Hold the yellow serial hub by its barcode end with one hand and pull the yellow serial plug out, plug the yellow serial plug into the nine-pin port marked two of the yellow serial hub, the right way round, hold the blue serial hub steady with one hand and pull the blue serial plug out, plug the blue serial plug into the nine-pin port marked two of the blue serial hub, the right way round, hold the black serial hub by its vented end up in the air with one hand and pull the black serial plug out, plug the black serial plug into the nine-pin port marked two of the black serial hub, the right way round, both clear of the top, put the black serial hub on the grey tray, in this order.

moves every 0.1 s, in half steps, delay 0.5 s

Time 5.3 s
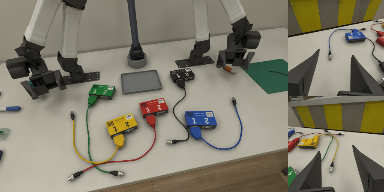C546 R418595341551530420416499446075 L588596370475534410405510530075

hold
R501496498498498503500 L498498499498502499500
R504492495494492505500 L494492495496506495500
R507482490489486512500 L489486492492514487500
R513474485485478517500 L482478487488520479500
R517466480481472523500 L480474483484526471500
R519464477478470523481 L476472482482530470500
R521464475477468525500 L474472481482532467500
R522466477475466527500 L474470481482532467500
R523468475475466527500 L473470483479530467500
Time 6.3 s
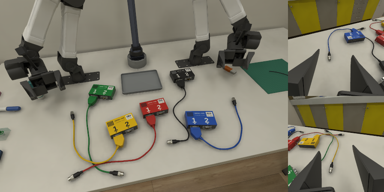C546 R419594341554529421419495442075 L586596369472534410407514534075

R523468475474466525500 L472470484478530469500
R525470473472466524500 L468470486478532469500
R526474475474466525500 L466472485478532469500
R529476474474468525500 L466474485475532469500
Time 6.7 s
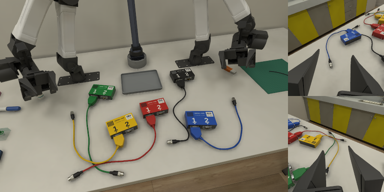C546 R422589337563529428432476431056 L582592366463533413419534547075

R529478474472468524500 L466476485477532471500
R529480474472468524500 L467476488477532471500
R532482474473466523500 L467476488475532469500
R535484473471466523500 L465480490475532469500
